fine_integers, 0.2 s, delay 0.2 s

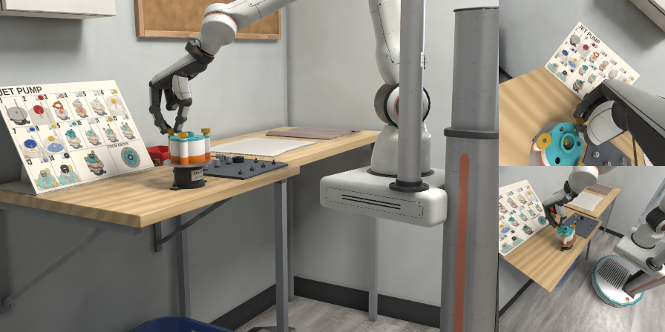R 483 418 1002, 2 2 -100, 94 34 3, 11, tips 19 49 175, 34 80 178, 9 83 178, -14 60 80, -31 60 72. Base. Camera -778 1357 1174, 71 -68 -18, -70 -72 -2
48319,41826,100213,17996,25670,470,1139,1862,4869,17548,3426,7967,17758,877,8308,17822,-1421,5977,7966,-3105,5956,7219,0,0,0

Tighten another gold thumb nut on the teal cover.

48303,41932,100318,21600,22594,325,0,2657,8067,16343,3063,6446,17092,777,6493,16987,-1433,6068,7961,-3040,5952,7195,-8,-2,3
